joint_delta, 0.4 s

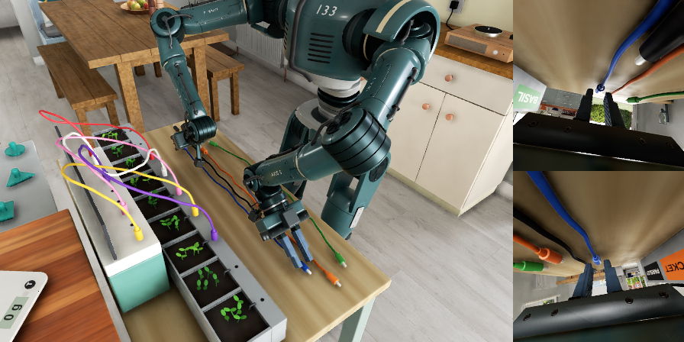R joints 83 22 -135 100 71 -96 0, 361 -281 26, -1 -77 -64, 100 -1 0, 20. L joints 80 28 -131 103 65 -100 -1, 347 300 25, -2 77 -64, -100 -2 1, 20. Torso joints 466. Base. Camera 727 670 673, -45 -65 -61, -82 57 0

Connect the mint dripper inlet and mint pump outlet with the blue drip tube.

R472507517483476493492500 L486494496483493510499500 B500500500
